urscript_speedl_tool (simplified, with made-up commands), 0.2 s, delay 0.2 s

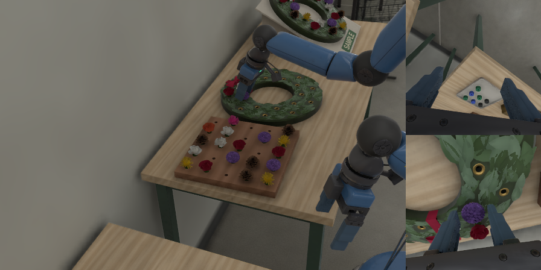R 77 819 1371, -29 94 19, -54 0 -84, 46. L 209 731 682, -30 95 -2, 8 0 -100, 94. Base. Camera 1618, -4 58 81, 100 7 0

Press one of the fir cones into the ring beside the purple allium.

right: speedl(in_tool([0.159, 0.097, -0.106, -0.04, -0.01, -0.11]), a=5)
right: rq_move(131)
left: speedl(in_tool([0.000, 0.000, 0.000, 0.00, 0.00, 0.00]), a=5)
left: rq_move(0)
set_base([0.000, 0.000, 0.00])
